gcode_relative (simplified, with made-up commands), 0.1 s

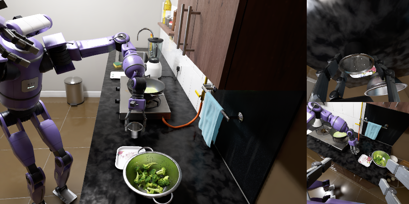R 449 -109 552, 29 72 -63, 90 -44 -8, 128. L 600 284 86, 23 -33 -91, 81 59 -1, 78. Camera 1224 -440 777, -51 72 -48, 79 61 7

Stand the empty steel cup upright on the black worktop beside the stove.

T1 G91 G1 X0.0 Y-0.1 Z0.0
T2 G91 G1 X0.0 Y-0.2 Z-7.7 A0.0 B-0.2 C0.2 S69.0
